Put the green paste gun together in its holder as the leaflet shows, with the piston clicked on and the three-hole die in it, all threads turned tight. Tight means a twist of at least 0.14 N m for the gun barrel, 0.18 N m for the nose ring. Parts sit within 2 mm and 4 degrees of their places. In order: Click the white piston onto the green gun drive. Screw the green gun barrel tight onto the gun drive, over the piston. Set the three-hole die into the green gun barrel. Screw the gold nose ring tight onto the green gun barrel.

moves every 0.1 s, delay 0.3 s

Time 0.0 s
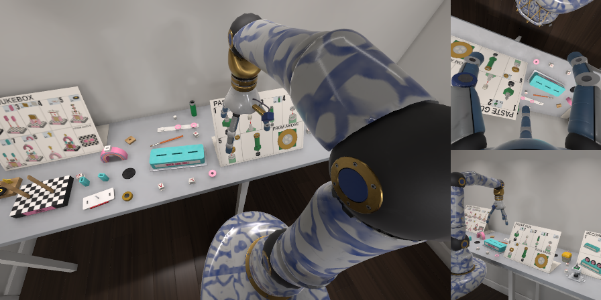C553 R510597346501600501401501490142t500418647i571541647m429541647e532528268

hold
R500497500
R500490500e500491500
R500481500e500482500
R500476500e500477500
R500475500e500478500
R500478500e500479500
R500485500e500480501
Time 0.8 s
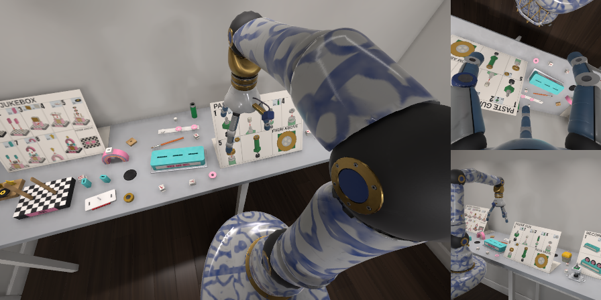C553 R510596346500600501401501490142t500418647i571541647m429541647e532528268

Re500488501
hold
hold
hold
hold
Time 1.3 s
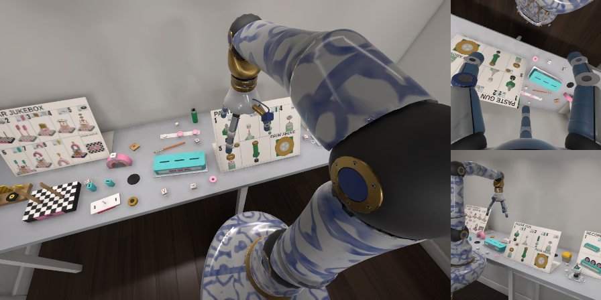C553 R510598346501600501401501490142t500418647i571541647m429541647e532528268

B501501500
B506507500
B514516500
B524527500
B532536501
B537543501
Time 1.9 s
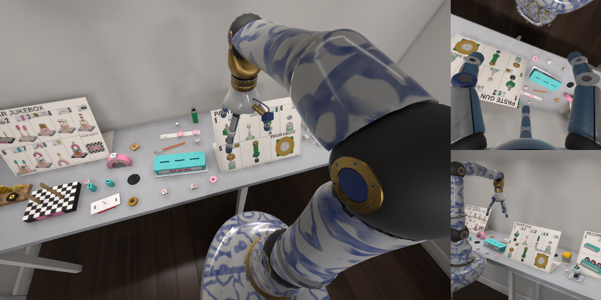C553 R510597346500600501401500490142t500418647i571541647m429541647e530528269

B540546501
B542547501
B542547501
B538543500
B533537500
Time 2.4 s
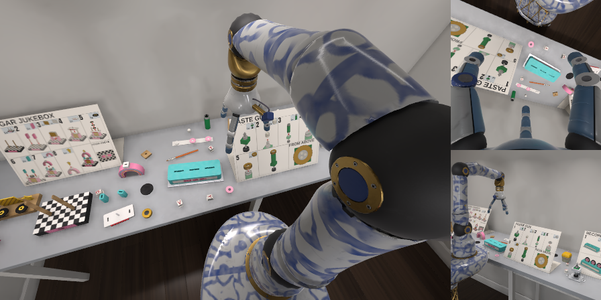C553 R510597346500600501401500490142t500418647i571541647m429541647e529528270

B526530500
B517520500
hold
hold
hold
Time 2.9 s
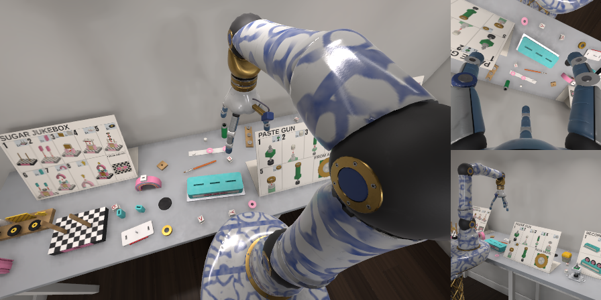C553 R510598345501600501401501490142t500418647i571541647m429541647e532528268

hold
hold
hold
R497509507500497500500t500503500i498499500m502499500
R492519517500494500500t500508500i493496500m507496500
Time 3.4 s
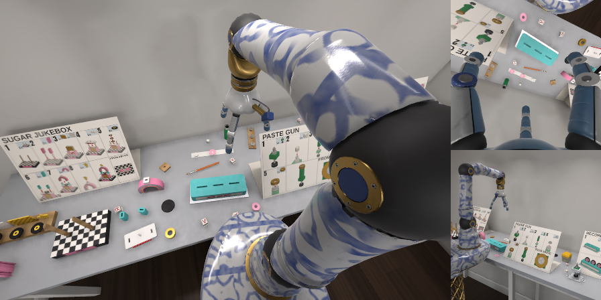C553 R510597346501600501401501490142t500418647i571541647m429541647e532528268

R486532528500490500500t500512500i490494500m510494500
R482540535500488501500t500510500i491495500m509495500
R480546539500488501500t500508500i491495500m509495500
R480549542501488500500t500506500i491495500m509495500
R479550543501488500500t500505500i491495500m509495500
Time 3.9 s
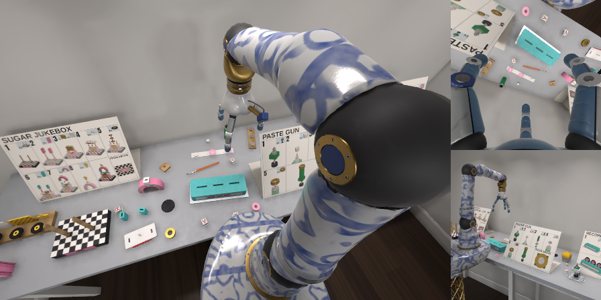C553 R506607354501600500402501479127t500428647i562536647m438536647e529529281

R478550543501487501500t500506500i491495500m509495500
R478550542501487501500t500507500i491495500m509495500
R479550542501488501500t500507500i491494500m509494500
R479550543501488501500t500508500i490494500m510494500
R479550543502488501500t500508500i490494500m510494500
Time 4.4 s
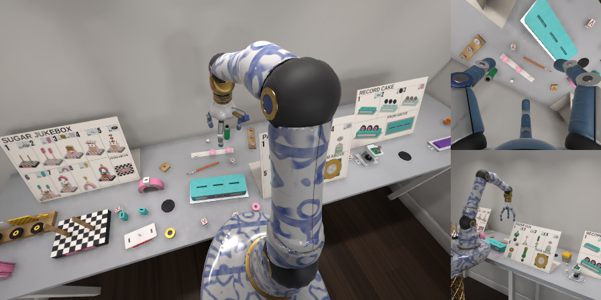C553 R495632376500600499409500458100t500439647i549528647m451528647e521541309

R479550542502488501500t500508500i490494500m510494500
R479551542502487501500t500508500i489494500m511494500
R480550541501487501500t500510500i489494500m511494500
R483548538501487501500t500512499i495497499m505497499
R488541528502491501500t500512499i495498499m505497499
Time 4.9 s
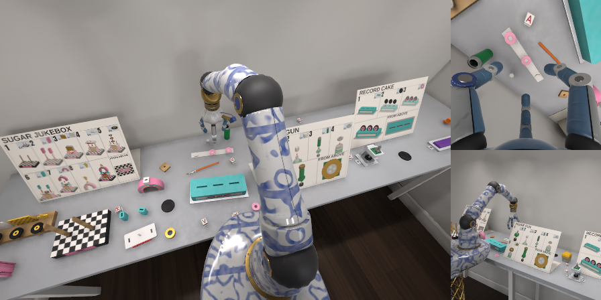C553 R484658398500600499421500439070t500451647i535520647m465520647e513566332

R493532516502495501500t500509500i499499500m501499500
R496517506t500504499i491495497m509495497
R498506502501499500500t500501500i499499500m501500500
R500500501t500501500i499499500m501499500
Rt500510498i491495497m509495497
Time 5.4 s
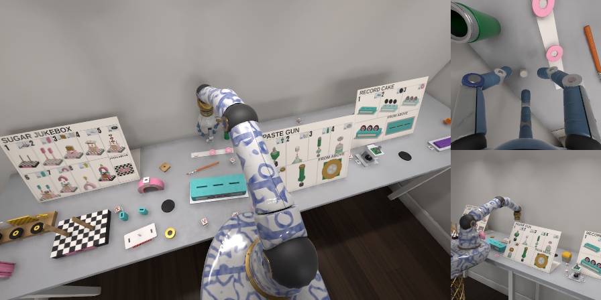C553 R477678412500600499431499427046t500467646i526515647m474515647e509589342

Rt500501501i499500501m501499501
R498503501t500504501i498499501m502499501
R496508502t500502501i500500502m500500502
R496511502t500505500
R498512500t500505500
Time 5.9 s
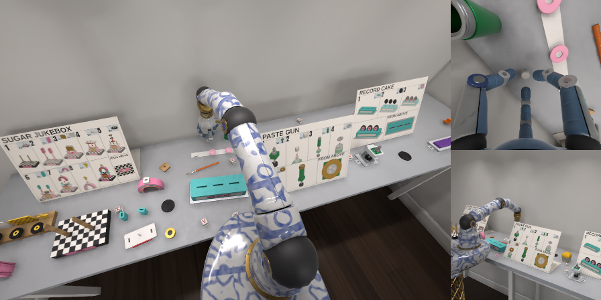C553 R477679412500600500432500427033t500472646i519511645m481511645e508590342

R499512500t500503499i496498498m504498498
R500513500501500500500t500508497i489494495m511494495
R500509500t500501500i499499500m501499500
Rt500504499i496497499m504498499
Rt500498502i506503503m495504503
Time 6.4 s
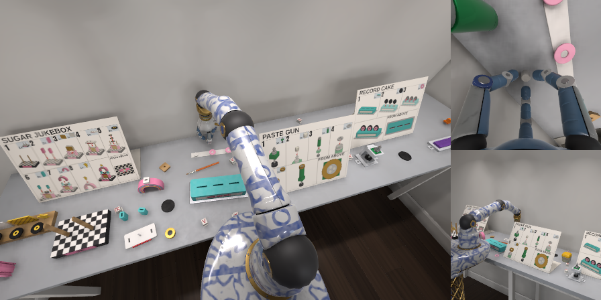C553 R476685413500600500432500427025t500478646i517510646m483510646e507595343

hold
Rt500498501i504503502m496503502
hold
R500499501m499500500
hold
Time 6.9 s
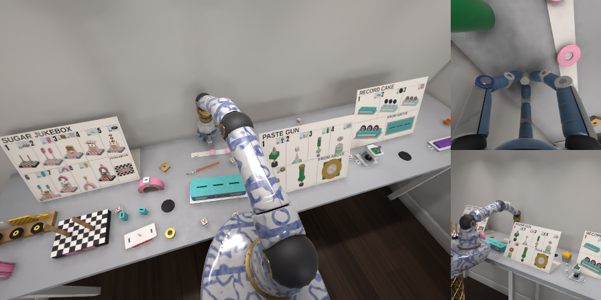C553 R476687413500600500432500427024t500479647i518510646m483510646e507595343

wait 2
Rt500505500i495497500m504497500
R500501500
Rt500505500i495497500m505497500
R500501500t500505500i495497500m505497500
R500501500t500499500i499499500m505498500
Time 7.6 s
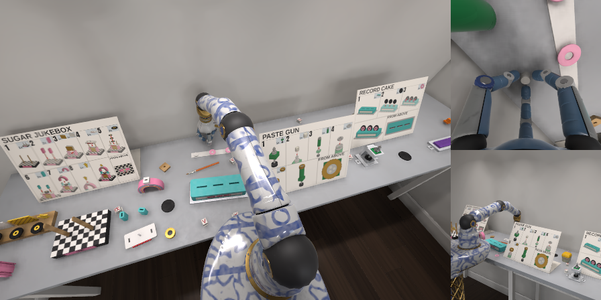C553 R476686413500600500432500427021t500482647i516509647m483509647e507596343

Rt500504498i494496496m506497497
R500502499t500513493i483490489m516491490
Rt500522488i473485481m525486481
R500502500t500518491i478487486m520489486
Rt500516492i480488487m519489488
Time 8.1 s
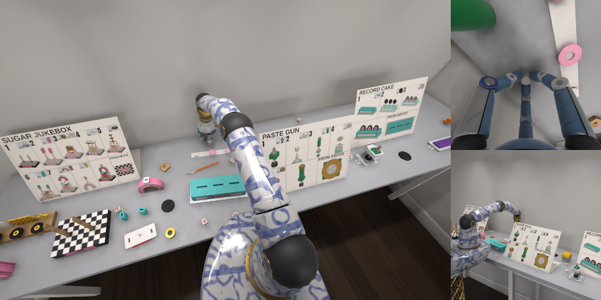C553 R476687413500600500432500427014t500484647i513507647m488507647e507596343

R500501500t500517491i478487486m520488487
Rt500519489i476485483m522487484
R501499500t500522487i472483479m526485480
R503488500500502500500
R506474499500506500500t500520489i475484482m523486483
R515457497500512500500t500515492i480487487m518489488
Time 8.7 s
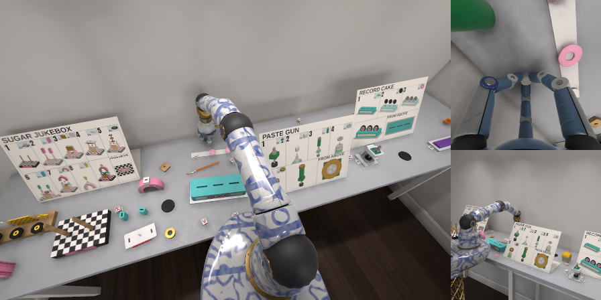C553 R476687413500600501432500427012t500486646i512508646m489507646e507596343

R525446495499517500500
R535441494499519500500t500518490i477486484m521488485
R541440494499520500500t500520489i475484482m523486483
R543442492499520500500t500522487i473483479m526485480
R544443492499520500500e518463480
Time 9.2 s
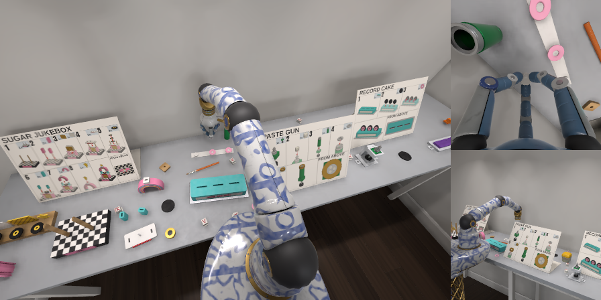C553 R484668411500600501419500441012t500485646i512507646m489506646e513577339

R545445492499519500500
R544445493499519499500m525485481
R543446493499519499500
R541450493499519500500
R533463494499516500500
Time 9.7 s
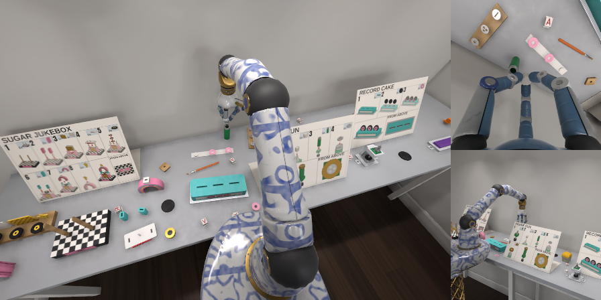C553 R506639407499600501404500472012t500486646i512507646m489506646e524558328

R523478496499512499500
R512490498499506499500
R504497500499502500500t500517491i479486486m519488487
Rt500516492i480487487m517489489
hold
